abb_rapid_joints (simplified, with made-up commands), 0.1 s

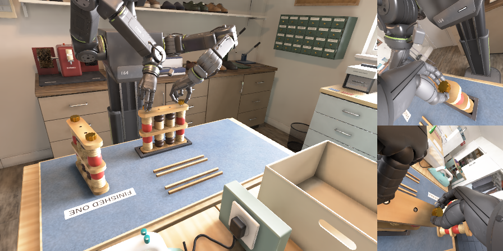R joints 136 4 -130 123 88 -75 128, 430 -69 215, 0 -23 -97, 90 -42 10, 23, tips 14 21 104, 20 54 106, 6 59 106, -8 36 47, -18 35 42. L joints 107 31 -113 92 146 -76 -82, 429 74 218, -14 6 -99, 64 77 -4, 25, tips 11 -19 104, 20 -57 106, 5 -55 105, -8 -36 47, -18 -35 43. Torso joints 798. Base. Camera 1161 -347 526, -75 48 -45, 51 86 5
T_ROB_R: MoveAbsJ [135.6,3.6,-130.1,123.0,87.5,-75.3,128.4], v10, fine, tool0;
T_ROB_R: g_MoveTo 22.7;
T_ROB_R: Set_thumb [14.4,21.2,104.2];
T_ROB_R: Set_index [20.0,54.2,105.7];
T_ROB_R: Set_middle [6.1,58.7,105.9];
T_ROB_R: Set_ring [-8.4,36.2,47.2];
T_ROB_R: Set_little [-18.2,35.2,42.4];
T_ROB_L: MoveAbsJ [107.4,31.4,-112.9,91.7,145.8,-76.1,-81.8], v10, fine, tool0;
T_ROB_L: g_MoveTo 24.7;
T_ROB_L: Set_thumb [11.5,-18.9,104.0];
T_ROB_L: Set_index [20.4,-57.2,105.8];
T_ROB_L: Set_middle [4.7,-55.2,105.3];
T_ROB_L: Set_ring [-8.2,-36.2,47.0];
T_ROB_L: Set_little [-18.4,-34.8,43.0];
Set_torso [797.9];
Set_base [0.0,0.0,0.0];

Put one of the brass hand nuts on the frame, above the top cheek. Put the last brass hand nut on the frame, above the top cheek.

T_ROB_R: MoveAbsJ [136.3,16.5,-131.6,131.1,73.1,-62.4,116.0], v600, fine, tool0;
T_ROB_R: g_MoveTo 30.0;
T_ROB_R: Set_thumb [13.9,15.7,104.2];
T_ROB_R: Set_index [19.5,59.7,105.7];
T_ROB_R: Set_middle [6.1,62.2,106.0];
T_ROB_R: Set_ring [-8.5,35.3,48.2];
T_ROB_R: Set_little [-18.1,34.7,43.9];
T_ROB_L: MoveAbsJ [113.8,38.9,-117.6,105.4,138.3,-55.8,-60.9], v600, fine, tool0;
T_ROB_L: g_MoveTo 31.7;
T_ROB_L: Set_thumb [12.0,-14.9,104.0];
T_ROB_L: Set_index [20.4,-61.2,105.3];
T_ROB_L: Set_middle [4.7,-61.2,104.8];
T_ROB_L: Set_ring [-8.3,-35.5,47.5];
T_ROB_L: Set_little [-18.0,-34.4,43.1];
Set_base [0.1,0.1,0.0];
